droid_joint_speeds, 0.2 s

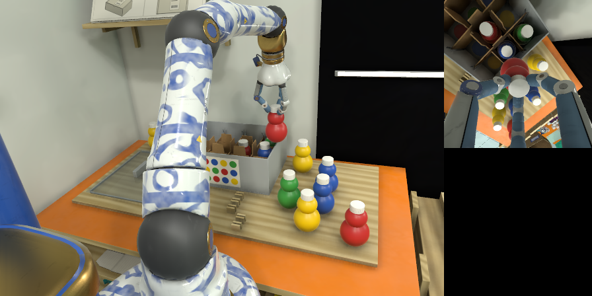R joints -18 38 -32 66 24 70 60, 656 10 261, 20 3 -98, 31 -95 3, 26, tips 0 -21 146, 19 11 146, -17 11 146. Torso joints 577. Base. Camera -252 -242 617, 80 39 -45, 39 -92 -9

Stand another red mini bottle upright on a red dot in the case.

[-0.40, -0.22, 0.17, 0.31, -0.10, -0.12, -0.10, 0.92, 0.000, 0.000, 0.000, 0.000, 0.000, 0.000, 0.000, 0.000, 0.000, 0.000, 0.000, 0.000, 0.00]
